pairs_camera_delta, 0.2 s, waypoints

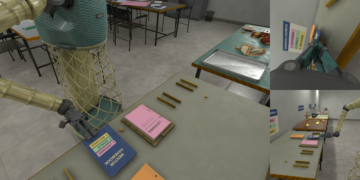R -200 210 723, 73 52 -45, -10 73 68, 2. Base. Camera 653, 0 -79 -61

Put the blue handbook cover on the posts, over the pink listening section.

position x=+0 y=+1 z=+0 rotation rx=+0.0 ry=+0.0 rz=+0.0 grip=-2 | base forward=+0 left=+0 turn_left=+0.0
